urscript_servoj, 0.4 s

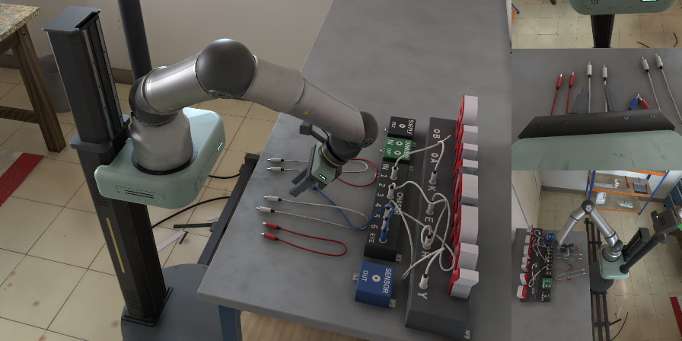R joints 42 52 55 113 -35 79 30, 381 -12 898, -60 -5 -80, -9 100 0, 30. Torso joints 531. Base. Camera 589 -947 1764, -24 72 -65, 96 28 -4
servoj([0.7273, 0.9093, 0.9584, 1.9657, -0.6078, 1.3817, 0.5315])
rq_move(186)
set_torso([0.531])
set_base([0.000, 0.000, 0.0000])

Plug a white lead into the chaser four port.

servoj([0.6731, 1.0033, 0.9140, 1.9474, -0.5615, 1.4265, 0.5979])
set_torso([0.533])
